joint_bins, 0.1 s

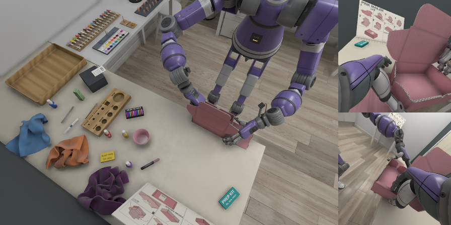R joints 75 47 -67 94 93 -60 -52, 465 -116 859, 0 1 -100, 5 100 1, 21, tips 15 29 124, 24 63 125, 6 65 125, -10 41 64. L joints 23 23 -13 99 60 -44 17, 472 85 808, 2 -76 -64, -100 0 -3, 96, tips 16 29 113, 21 -122 113, 4 -122 115, -12 -123 111. Torso joints 454. Base. Camera 958 24 1700, -41 -26 -88, -51 86 -2

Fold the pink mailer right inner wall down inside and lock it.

127 127 128 127 127 129 128 59 128 128 128 128 129 128 128 128 128 128 128 128 128 128 128 128 128 128 128 253 128 128 128 128 128 128 128 128 128 128 128 128 128 128 128 128
